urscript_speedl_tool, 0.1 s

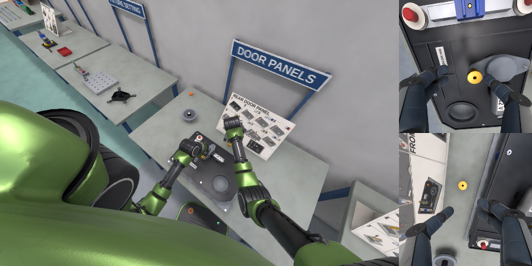R 187 798 473, 0 100 0, -37 0 -93, 43, tips 0 -30 145, 12 29 146, -12 29 146. L 10 820 333, 0 100 0, 78 0 62, 65, tips 0 43 146, 12 -39 147, -12 -39 147. Base. Camera 929, 0 85 53, 100 0 0

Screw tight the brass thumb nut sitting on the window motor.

speedl(in_tool([0.000, 0.000, 0.000, 0.00, 0.00, 0.00]), a=5) # right
rq_move(169) # right
set_thumb([0.000, 0.000, 0.000]) # right
set_index([0.000, 0.000, 0.000]) # right
set_middle([0.000, 0.000, 0.000]) # right
speedl(in_tool([-0.004, -0.001, -0.022, 0.00, 0.00, 0.00]), a=5) # left
rq_move(163) # left
set_thumb([0.000, -0.040, 0.001]) # left
set_index([0.000, 0.000, 0.000]) # left
set_middle([0.000, 0.000, 0.000]) # left
set_base([0.000, 0.000, 0.00])
